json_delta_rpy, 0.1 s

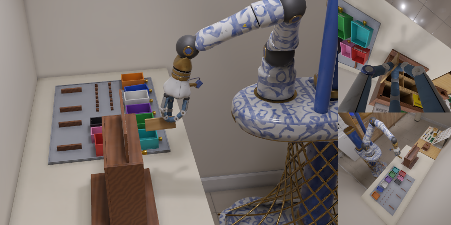R 486 225 1013, 25 1 -97, -2 100 1, 0, tips 0 -11 146, 6 4 144, -5 4 145. Base. Camera 634 1663 1871, -9 -86 -50, -99 12 -3

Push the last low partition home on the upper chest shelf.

{"arm": {"position": {"x": -6.0, "y": 18.7, "z": 4.8}, "grip": 0.12}}
